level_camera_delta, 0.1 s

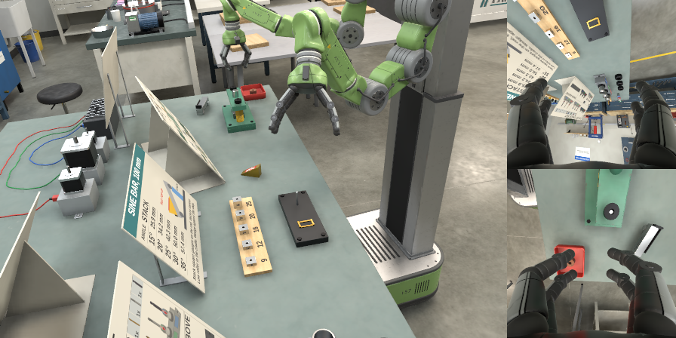R -118 556 1692, -1 100 0, -97 -1 -25, 48, tips 18 -32 146, 18 32 147, -18 32 146, -18 -32 147. L 83 452 875, -14 77 -63, 98 0 -22, 126, tips 18 74 147, 18 -74 147, -18 -74 147, -18 74 147. Base. Camera 737, -5 54 84, 100 8 0

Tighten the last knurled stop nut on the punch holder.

R513500542501500499506t500497500i500503500m500504500r500496500 L500500500 B500500500
